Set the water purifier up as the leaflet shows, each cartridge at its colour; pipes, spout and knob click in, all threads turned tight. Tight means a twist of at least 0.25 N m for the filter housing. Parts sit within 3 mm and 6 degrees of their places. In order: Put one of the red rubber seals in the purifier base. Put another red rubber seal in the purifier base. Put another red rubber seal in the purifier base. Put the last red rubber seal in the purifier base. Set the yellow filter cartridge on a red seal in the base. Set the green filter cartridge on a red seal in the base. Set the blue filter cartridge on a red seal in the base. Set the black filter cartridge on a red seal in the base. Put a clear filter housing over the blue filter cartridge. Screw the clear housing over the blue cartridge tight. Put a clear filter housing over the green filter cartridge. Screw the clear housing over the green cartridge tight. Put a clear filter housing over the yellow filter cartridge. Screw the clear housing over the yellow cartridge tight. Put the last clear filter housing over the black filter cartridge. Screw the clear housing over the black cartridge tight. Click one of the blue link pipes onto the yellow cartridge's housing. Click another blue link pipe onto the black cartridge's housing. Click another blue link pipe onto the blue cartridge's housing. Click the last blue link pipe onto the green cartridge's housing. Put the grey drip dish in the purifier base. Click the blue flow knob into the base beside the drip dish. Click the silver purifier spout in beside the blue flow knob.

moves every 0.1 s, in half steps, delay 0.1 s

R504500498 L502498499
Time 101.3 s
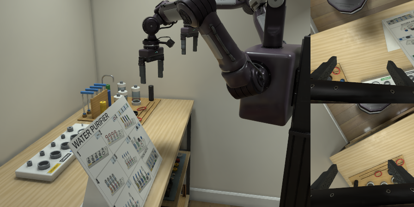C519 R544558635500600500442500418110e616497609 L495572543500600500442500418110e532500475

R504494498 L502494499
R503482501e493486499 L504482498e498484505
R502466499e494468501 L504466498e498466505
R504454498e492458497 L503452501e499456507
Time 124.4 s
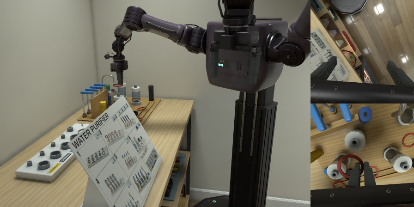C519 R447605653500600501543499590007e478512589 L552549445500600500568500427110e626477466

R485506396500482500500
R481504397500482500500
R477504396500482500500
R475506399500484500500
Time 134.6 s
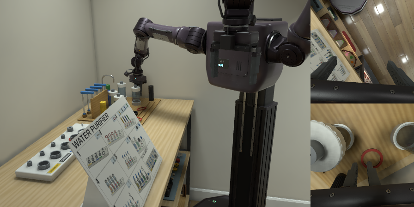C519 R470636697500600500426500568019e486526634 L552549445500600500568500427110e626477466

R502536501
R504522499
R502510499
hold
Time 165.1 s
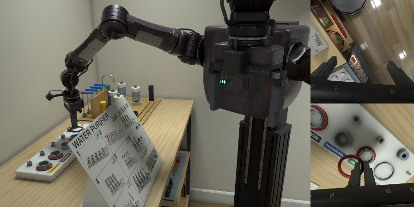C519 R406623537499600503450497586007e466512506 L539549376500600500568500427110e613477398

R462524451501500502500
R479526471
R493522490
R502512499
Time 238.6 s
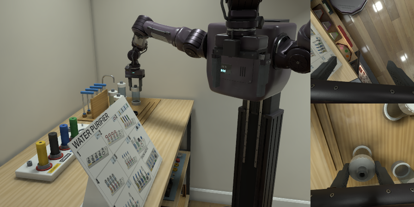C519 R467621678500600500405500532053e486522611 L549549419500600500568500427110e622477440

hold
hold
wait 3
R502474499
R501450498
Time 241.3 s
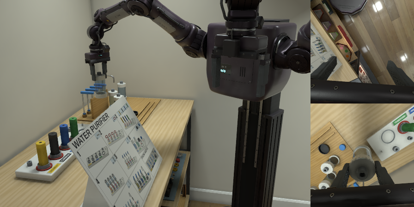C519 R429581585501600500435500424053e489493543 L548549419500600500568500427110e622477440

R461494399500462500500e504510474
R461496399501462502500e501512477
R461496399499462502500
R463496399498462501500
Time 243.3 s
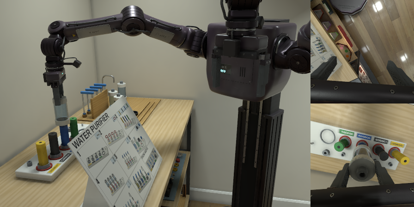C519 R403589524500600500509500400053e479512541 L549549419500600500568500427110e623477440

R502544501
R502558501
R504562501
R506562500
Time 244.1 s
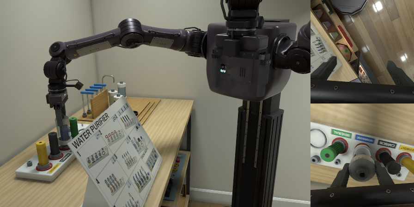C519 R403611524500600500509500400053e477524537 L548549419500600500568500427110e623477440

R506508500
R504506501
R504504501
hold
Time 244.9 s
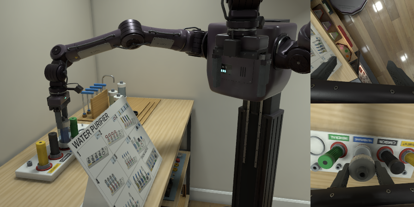C519 R403613524500600500476500403053e477524537 L549549419500600500568500427110e622477440

R502502499500604500500e497508503
R502502499500606500500e497508503
R502502499500606500500
R502502499500604500500e497504505
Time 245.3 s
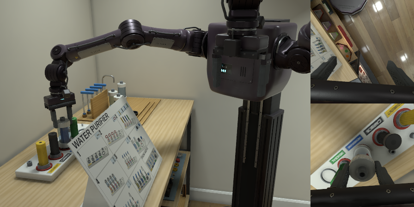C519 R403613524500600500414500448053e477523537 L549549419500600500568500427110e622477440

R500502500500604500500e495512506
R500502500500604500500e495512506
R499502498500606500500e495510506
R499502498500606500500e495510506
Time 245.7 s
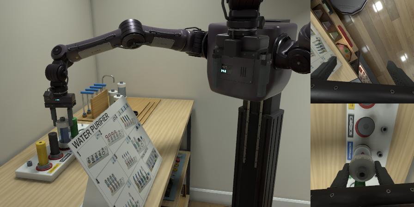C519 R404613524500600500401500515053e477524536 L549549419500600500568500427110e622477440

R499502498500604500500
R499502498500604500500e495506510
R498502499500606500500e494512508
R498502499500606500500e494510508
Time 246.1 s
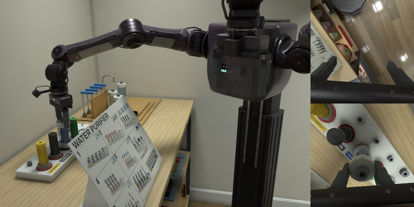C519 R404613524500600500441500581053e478524536 L549549419500600500568500427110e622477440

R498502499500606500500e495508506
R498502501500604500500e495508506
R498502501501604502500e496506507
R498502501501606502500e497504505
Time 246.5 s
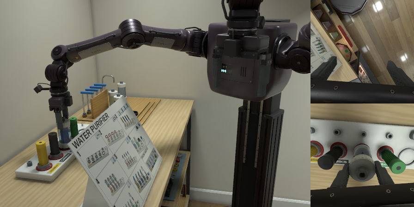C519 R404613524500600500526500597053e477524537 L549549418500600500568500427110e622477440

R498502501501606502500e496508507
R498502501501604502500e496506507
R498502501501604502500e496506507
R499502502501606502500
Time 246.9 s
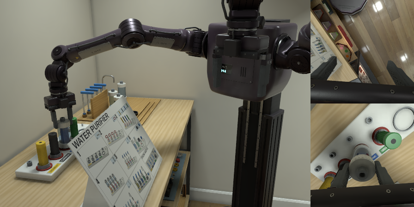C519 R404613524500600500587500549053e477524537 L549549419500600500568500427110e622477440

R499504502500598500510
R499504502500560500508
R499502502500522500500
R501502502
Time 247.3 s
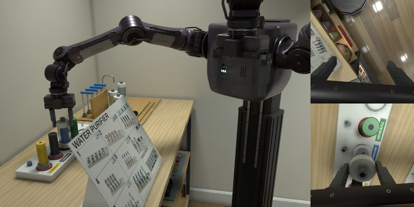C519 R403614524500600500600500505062e478521537 L549549418500600500568500427110e622477440

hold
hold
hold
hold
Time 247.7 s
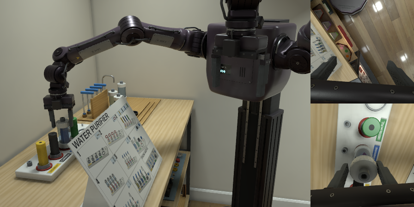C519 R403614524500600500600500504061e478521538 L548549419500600500568500427110e623477440

hold
hold
hold
hold
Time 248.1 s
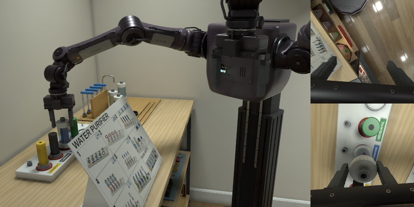C519 R403614524500600500600500504061e478521538 L549549419500600500568500427110e623477440

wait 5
R504496501501454502500
R504496501501408502500
R506498500500392500500
R504500501500390500500
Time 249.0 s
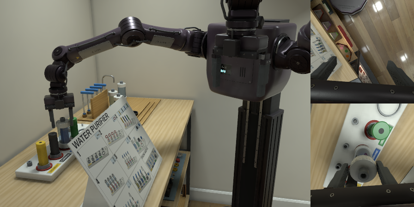C519 R403614524500600500593500538061e478523536 L549549419500600500568500427110e623477440

R504500501500392500500
R504498501500392500500
R505498503500392500500e493522511
R507498502500392500500e496510507
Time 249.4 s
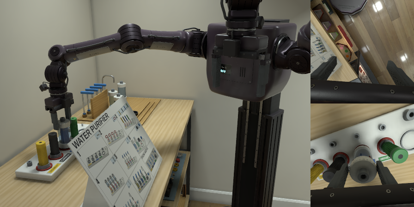C519 R403614524500600500524500597061e477529536 L548549419500600500568500427110e623477440

R506498500500392500500e497508509
R506498500500390500500e495510506
R505498503500392500500e496508507
R505498503500392500500e496508507
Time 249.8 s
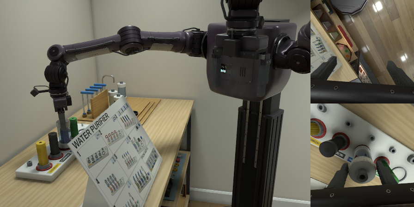C519 R403614524500600500444500583061e476530537 L549549419500600500568500427110e623477440

R504498501500392500500e497504509
R506498500500392500500e497504505
R507498502498390501500e499504502
R506498500500390500500e497506505
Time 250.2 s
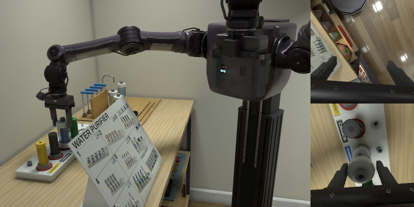C519 R403614524500600500403500525061e476530537 L549549419500600500568500427110e623477440

R506498500500392500500e497506509
R507498502500392500500e498504507
R505498503500392500500e497504509
R504498501500390500500e496504507
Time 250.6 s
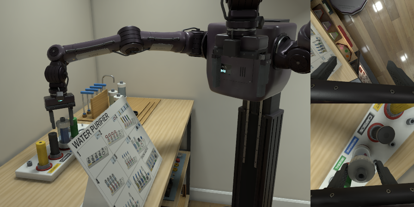C519 R403614524500600500423500437061e476529537 L549549419500600500568500427110e623477440

R507498502500390500500e498504507
R506498500500390500500e497506503
R506498500500390500500e496510507
R507498502500392500500e497508505
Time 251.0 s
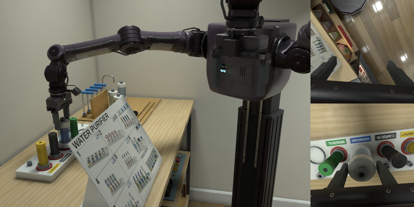C519 R403614524500600500485500401061e476529537 L549549419500600500568500427110e623477440

R505498503500392500500e496506507
R504498501500398500500e494508508
R507498502500438500500
R506498500500478500500
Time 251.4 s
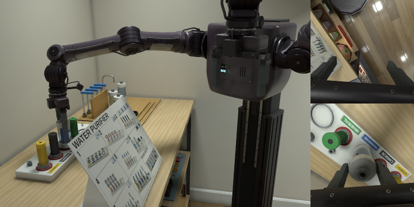C519 R403614524500600500561500421061e476530537 L549549419500600500568500427110e623477440

hold
R507498502500502500460
R507498502500502500460
R506496500500500500460
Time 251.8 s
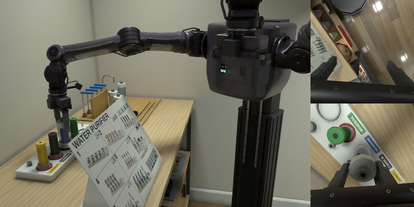C519 R403614524500600500568500427061e476530537 L549549419500600500568500427110e623477440

hold
R503498503501500502490
R503498503501500502490
R503498503501500502490
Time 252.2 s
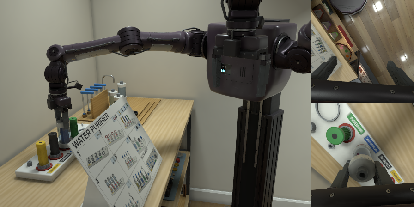C519 R403614524501600500569499427052e476530537 L549549419500600500568500427110e623477440

hold
hold
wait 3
R503498503501546502500
R503498503501594502500e504478499
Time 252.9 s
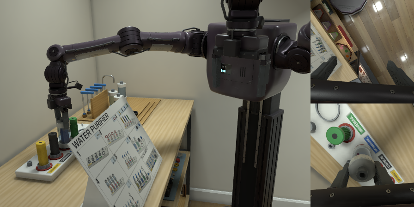C519 R403614524501600500565499424052e476530537 L549549418500600500568500427110e623477440

R503498503501608502500
R505498503501608502500
R504498501502610499500e499498502
R504498501502608499500e495508506
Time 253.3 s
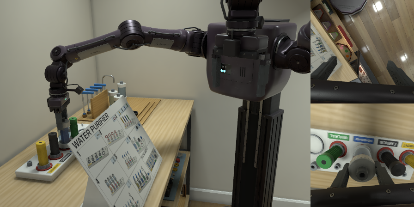C519 R403614524500600500488500401052e477525536 L548549419500600500568500427110e623477440

R504498501502608499500e497506503
R504498501502608499500e497508503
R504498499502608499500e497508503
R504498499502608499500e496504508
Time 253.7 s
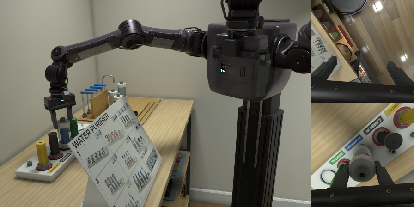C519 R403614524500600499419500442052e477524536 L549549419500600500568500427110e622477440

R504498499502608499500e495510506
R504498499500608500500e495512506
R501498498500610500500e494512508
R501498498500610500500e493508512
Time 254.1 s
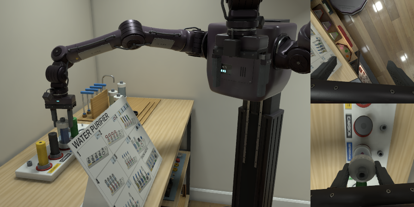C519 R404614525500600500402500521052e478525536 L549549419500600500568500427110e622477440

R501498498500608500500e495506510
R499498498500608500500e495504510
R499498498500608500500e495504510
R499498498500610500500e495508506
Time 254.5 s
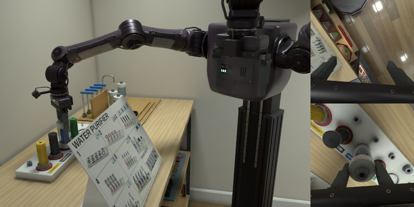C519 R404614524500600500450500586052e478524536 L549549419500600500568500427110e622477440

R498498499498610501500e495508506
R498498499501608502500e495508506
R498498501501610502500e496504507
R498498501501610502500e497504505
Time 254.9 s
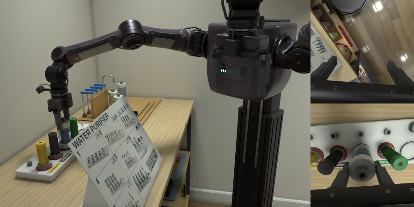C519 R404614524501600500540500592052e477524536 L549549419500600500568500427110e622477440

R499498502501610502500e497510503
R499498502501608502500e497508503
R499498502501608502500
R499498502501602502510
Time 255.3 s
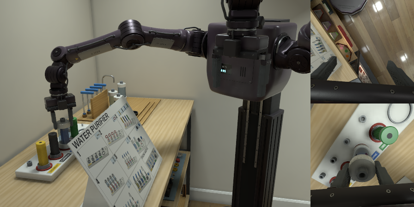C519 R404615524500600500591500542052e477524536 L549549418500600500568500427110e622477440

R501498504500564500508
R501498504500522500500
hold
hold
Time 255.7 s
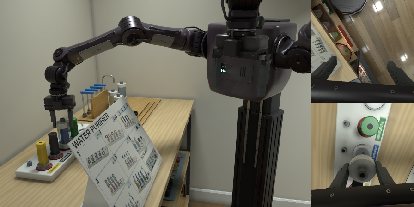C519 R403615524500600500600500503061e478521537 L549549418500600500568500427110e623477440

hold
hold
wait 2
R504498501500454500500
R502498501500408500500
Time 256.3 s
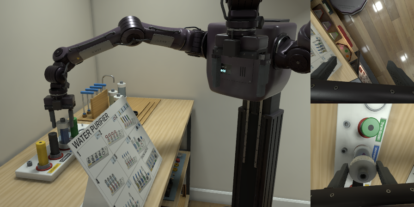C519 R403615524500600500600500504060e478521537 L549549419500600500568500427110e623477440

R502498501501392502500e492542502
R504498501501390502500
R506498500500392500500
R506496500500392500500
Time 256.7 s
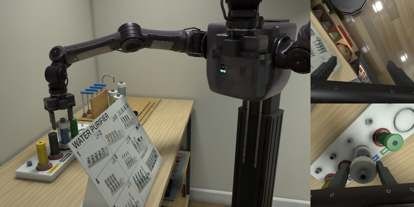C519 R403615524500600500561500579060e477529536 L548549419500600500568500427110e623477440

R507498502500392500500e497512509
R506498500500392500500e497506509
R504496501500392500500e497502509
R504498501500392500500e496504507
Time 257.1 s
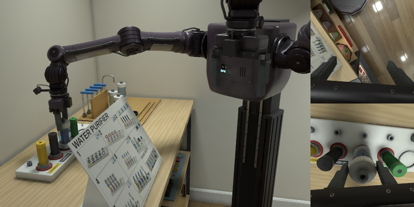C519 R403614524500600500493500600060e476530536 L549549419500600500568500427110e623477440

R505498503498390501500e498504507
R507498502500390500500e499506502
R506498500500392500500e496508507
R506498500500392500500e496508507
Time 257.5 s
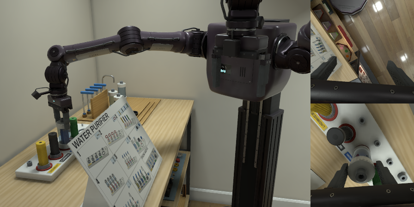C519 R403614524500600500415500553060e476530537 L549549419500600500568500427110e623477440

R505498503500392500500e496506507
R506498500500390500500e498504507
R504498501500390500500e497504509
R506498500500392500500e498502507
